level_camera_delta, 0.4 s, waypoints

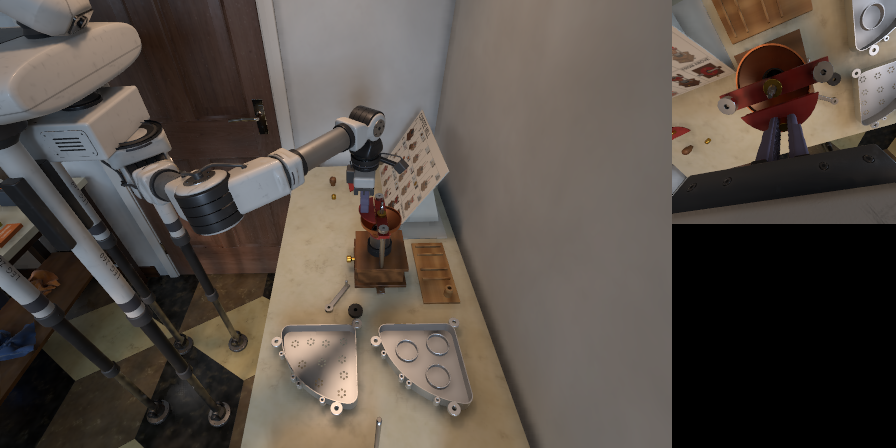R 48 537 664, -1 100 -1, -13 -1 -99, 12. Base. Camera 786, -3 67 74, 100 5 0

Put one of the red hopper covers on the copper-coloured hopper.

R501506500500500500489 B501500500
